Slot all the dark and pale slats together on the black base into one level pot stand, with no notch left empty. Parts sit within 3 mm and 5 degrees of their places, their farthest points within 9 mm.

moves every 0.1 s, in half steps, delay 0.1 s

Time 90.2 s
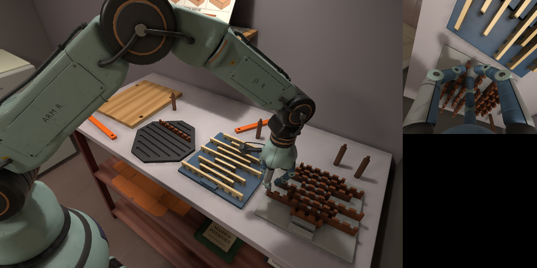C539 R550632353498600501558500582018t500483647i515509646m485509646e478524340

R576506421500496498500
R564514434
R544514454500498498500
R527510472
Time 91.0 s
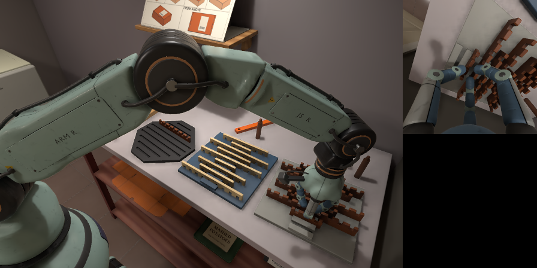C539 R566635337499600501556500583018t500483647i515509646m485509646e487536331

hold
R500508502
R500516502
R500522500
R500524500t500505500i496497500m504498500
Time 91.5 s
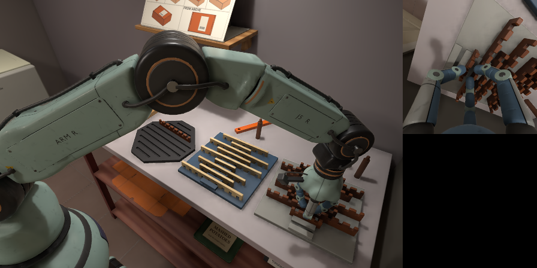C539 R566637337500600501556500583018t500483647i515509646m485509646e487537332

R500516500
R500506500t500505500m504498500
Rt500501500i496497500m504497500
Ri496497500m500499500
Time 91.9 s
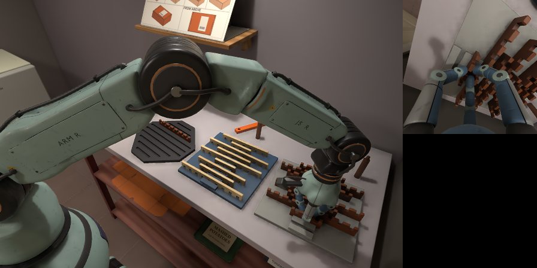C539 R566640337499600501556500583011t500486647i512507647m489507647e488538332

Ri495497500
Rt500500499i495497499
Ri494496499m499500500
Rt500505498i496497497m504498498
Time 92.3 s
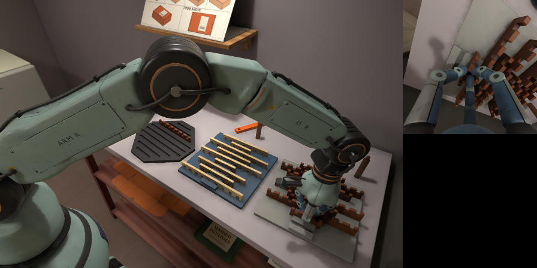C539 R566640337499600501556500583009t500485647i508505647m489506647e488538332

Rt500509497i492494495m509495496
Rt500512495i489492492m512493493
R500498500i489492492
R500486500t500511495i489491492
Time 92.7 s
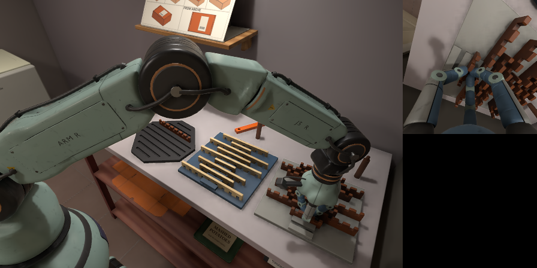C539 R566640337499600501556500583003t500487647i505505646m493505645e488538332

R499472504t500509496i492493494m507495496
R489458517t500507497i494494496m506496497
R474452532
R454464556500502500500
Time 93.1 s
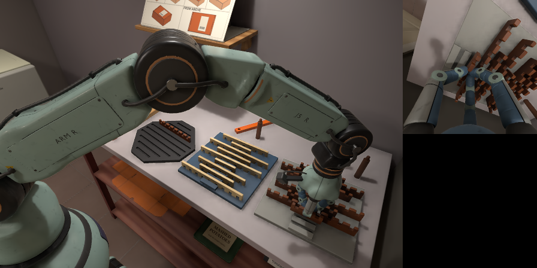C539 R564633339500600501556499583003t500487647i505505646m493505645e484532333

R436484578500504500500t500508496
R427498593500504500500
R421500600500504502500i493494495
R419500600500506502500
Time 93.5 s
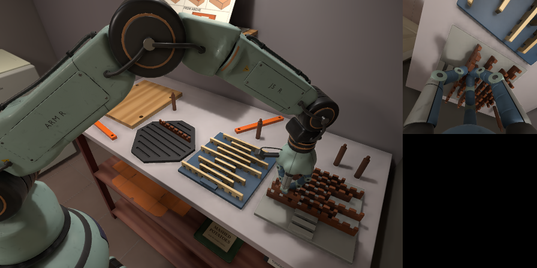C539 R552630354500600501558499582003t500487647i505505646m493505645e477524340

R419502602t500509496i492493495m507495496
R421502602500504502500i491492494m508494495
R421502600500506502500t500511495i490492493m509494494
R421500600502506500500t500509495i492493494m508495495
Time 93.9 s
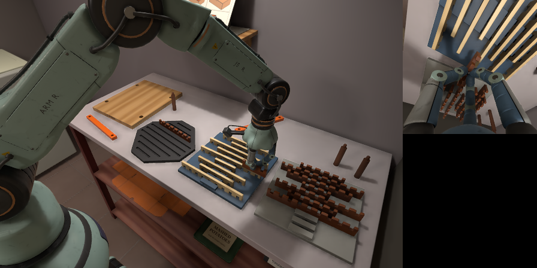C539 R533630379500600500561500579003t500487647i505505646m493505645e466516353

R419500600502504500500t500510495i491492493m509494495
R419500602500504502500t500509495i492493494m507495495
R421502600500504502500t500508496i493494495m506496496
R421502602502504502500i494494496m506496497
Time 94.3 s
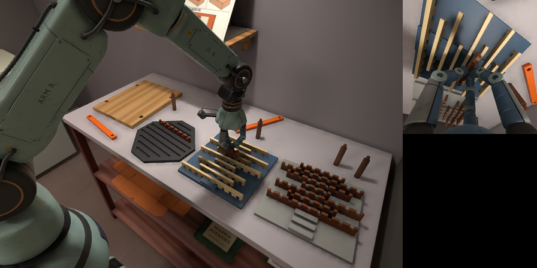C539 R515630401500600500564500577003t500488646i505505646m493505645e457514362

R421502600502504502500i493494495m506495496
R421502602500506500500t500509496i492493495m508495496
R421500602500506500500t500508497i494494496m506496497
R421502600500504502500
